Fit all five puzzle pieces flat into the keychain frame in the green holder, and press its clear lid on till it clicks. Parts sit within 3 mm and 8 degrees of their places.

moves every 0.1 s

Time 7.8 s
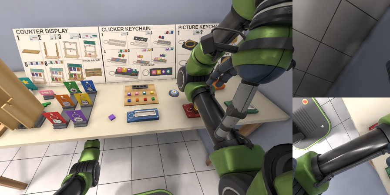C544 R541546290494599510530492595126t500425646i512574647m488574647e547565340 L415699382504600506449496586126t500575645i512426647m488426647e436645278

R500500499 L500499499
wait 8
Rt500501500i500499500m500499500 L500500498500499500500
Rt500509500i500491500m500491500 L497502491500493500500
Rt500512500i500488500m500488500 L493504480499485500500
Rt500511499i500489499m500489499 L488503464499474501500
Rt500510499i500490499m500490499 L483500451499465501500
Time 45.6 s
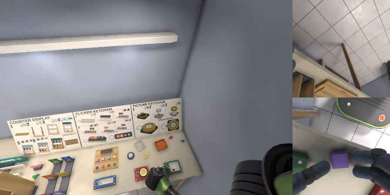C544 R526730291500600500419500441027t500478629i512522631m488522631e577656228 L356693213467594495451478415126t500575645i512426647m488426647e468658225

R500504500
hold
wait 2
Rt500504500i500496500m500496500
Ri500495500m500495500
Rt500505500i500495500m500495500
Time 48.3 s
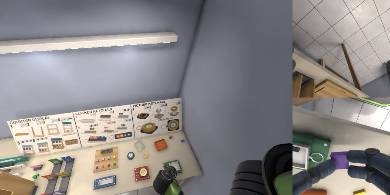C544 R533718297491597522413503451013t500485630i512515631m488515631e584651220 L356693213467594495451478415126t500575645i512426647m488426647e468658225

R557487540509524500500
R556500543494525495500
R550511540482523493500
R537519531478517494500
R525522521479511496500
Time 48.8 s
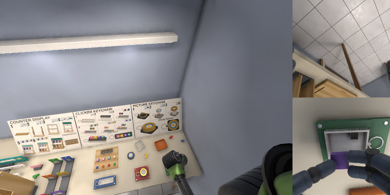C544 R554721312502599511402505479013t500485630i512515631m488515631e564656219 L356693213467594495451478415126t500575645i512426647m488426647e468658225

R513516511486505498500
R506508504
hold
hold
hold
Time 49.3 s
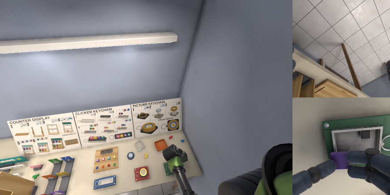C544 R556724314504600501402504481013t500485630i512515631m488515631e559659228 L356693214467594495451478415126t500575645i512426647m488426647e468658225

hold
R498501499
R497501498500500499500
R496501498
R496501498
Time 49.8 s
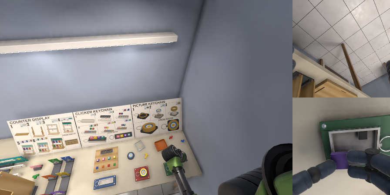C544 R555724313505600501402505481013t500485630i512515631m488515631e560659227 L356693213467594495451478415126t500575645i512426647m488426647e468658225

R497501498
hold
R499500499
Rt500504497
hold
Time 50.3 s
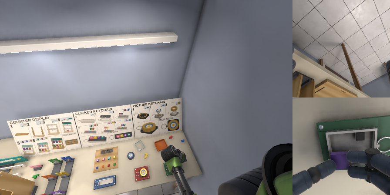C544 R554724313505600501402505481013t500485629i512515631m488515631e560659228 L356693213467594495451478415126t500575645i512426647m488426647e468658225

hold
hold
R501500500
R501501500
hold
R500502500
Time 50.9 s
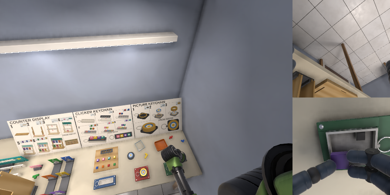C544 R554725313505600501402505481013t500485629i512515631m488515631e560659228 L356693213467594495451478415126t500575645i512426647m488426647e468658225

R500502500
R500502499
R500502499
R500502499
R500502499
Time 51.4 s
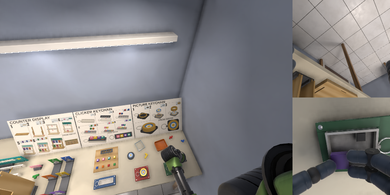C544 R554726313505600501402505481013t500485629i512515631m488515631e560659228 L356693213467594495451478415126t500575645i512426647m488426647e468658225

hold
R500501500
hold
hold
hold
Rt500503499i500498499m500498499
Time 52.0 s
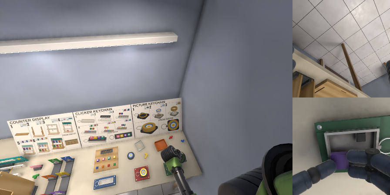C544 R554726313505600501402505481013t500485629i512515631m488515631e560659228 L356693213467594495451478415126t500575645i512426647m488426647e468658225

Rt500501500i500499500m500499500
Rt500499500i500501500m500501500
Rt500498500i500502500m500503500
Rt500496500i500504500m500504500
hold
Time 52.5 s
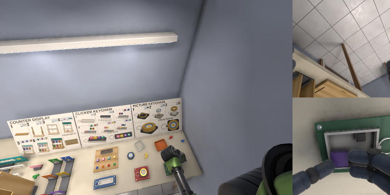C544 R554726313505600501402505481019t500482629i512518631m488518631e560659228 L356693213467594495451478415126t500575645i512426647m488426647e468658225

hold
Ri500500499m500500499
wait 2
R501490503507501501500t500497500i500503500m500503500
R501480510514504503500
R500474525523509505500t500497500
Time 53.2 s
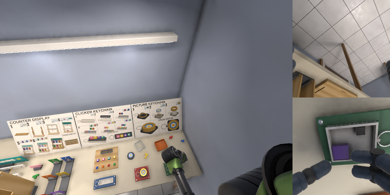C544 R554722315503599511401505484025t500478629i512521631m488521631e560658226 L356693213467594495451478415126t500575645i512426647m488426647e468658225

R499473543527515507500
R499479560522521508500
R499486573513524508500
R498495581505526509500
R499503582498526508500
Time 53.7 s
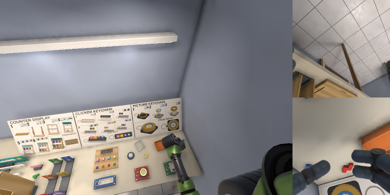C544 R553716343500594533401494516027t500477629i512521631m488521631e555660240 L356693214467594495451478415126t500575645i512426647m488426647e468658225

R499511574488524507500
R499516562479521505500
R500519545475515503500
R500520529477510501500
R500515514484505501500
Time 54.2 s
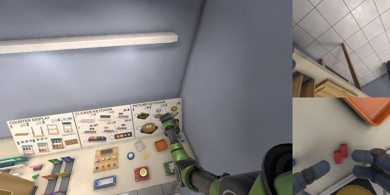C544 R553724364500600505409498541027t500477629i512521631m488521631e549654282 L356693213467594495451478415126t500575645i512426647m488426647e468658224

R500508504491502500500
hold
hold
hold
hold
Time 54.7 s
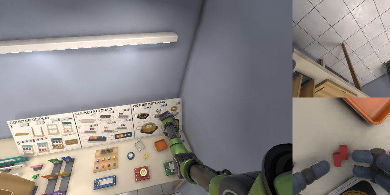C544 R553726365500600500409500542027t500477629i512521631m488521631e548650289 L356693213467594495451478415126t500575645i512426647m488426647e468658225

R500506499
R500513499500499500500
R500515499
R500513498
R500508499
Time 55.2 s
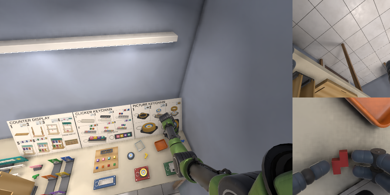C544 R553730365500600499409500541027t500477629i512521631m488521631e548650290 L356693213467594495451478415126t500575645i512426647m488426647e468658225

hold
hold
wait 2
Rt500505500i500495500m500495500
hold
Rt500505500i500495500m500495500
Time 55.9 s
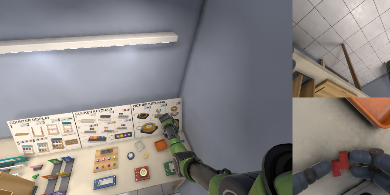C544 R552731365500600500409500541021t500481629i512518631m488518631e548650291 L356693213467594495451478415126t500575645i512426647m488426647e468658225

Rt500505500i500495500m500495500
Rt500505500i500495500m500495500
Rt500501500i500499500m500499500
Rt500501499i500499499m500499499
Rt500502498i500498498m500498498
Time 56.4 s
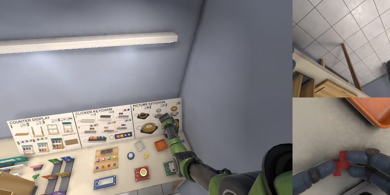C544 R553731365500600500409500541014t500484629i512515631m488515631e548650291 L356693213467594495451478415126t500575645i512426647m488426647e468658225

R501499499
R500496499t500503499i500497499m500497499
R500493499
R500489499
R500489499
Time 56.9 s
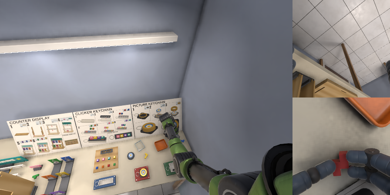C544 R552729365500600500409500542013t500484629i512515631m488515631e548650290 L356693213467594495451478415126t500575645i512426647m488426647e468658225

hold
hold
hold
hold
R500493499505505501500
R500486499511511501500
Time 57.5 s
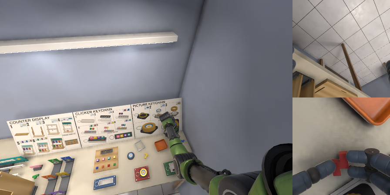C544 R552727365500600502410499544013t500484629i512515631m488515631e548650289 L356693213467594495451478415126t500575645i512426647m488426647e468658225

R500483500516521502500
R499483501518529504500
R498485501518538508500
R498487501518543511500
R498488500514546513500
